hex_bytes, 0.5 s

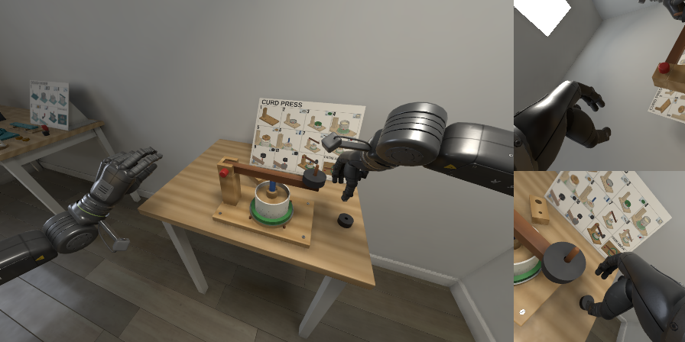R 222 302 339, 0 100 0, 13 0 99, 52, tips 15 14 125, 23 81 126, 6 81 125, -10 40 65, -21 39 59. L -275 247 383, 36 -1 93, -50 84 21, 38, tips 14 -20 124, 24 -73 125, 6 -73 125, -10 -40 66, -22 -39 60. Base. Head 2 26. Camera 450, 0 59 81, 100 1 0

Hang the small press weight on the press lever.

5CE838BD58047FF7E06708007CF80080181D8008008197FA8008008008008008008047FB8008008008009A7800800800800800800800800800800800800800800800800800800800800
